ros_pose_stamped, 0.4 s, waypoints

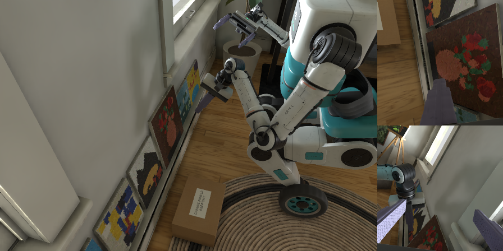R 383 -151 699, 35 93 -7, 88 -30 37, 128. L 451 94 454, 50 7 -86, 86 0 50, 0. Camera 258 943 1148, 20 -71 -67, -96 -27 0
right_pose: {position: {x: 0.3835, y: -0.1506, z: 0.6986}, orientation: {x: -0.514, y: -0.523, z: -0.623, w: 0.274}}
right_gripper: {position: 0.1280}
left_pose: {position: {x: 0.4512, y: 0.0940, z: 0.4536}, orientation: {x: 0.677, y: 0.687, z: 0.208, w: 0.160}}
left_gripper: {position: 0.0000}

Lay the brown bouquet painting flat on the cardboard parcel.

left_pose: {position: {x: 0.4895, y: 0.0941, z: 0.4661}, orientation: {x: 0.665, y: 0.677, z: 0.245, w: 0.199}}
left_gripper: {position: 0.0360}
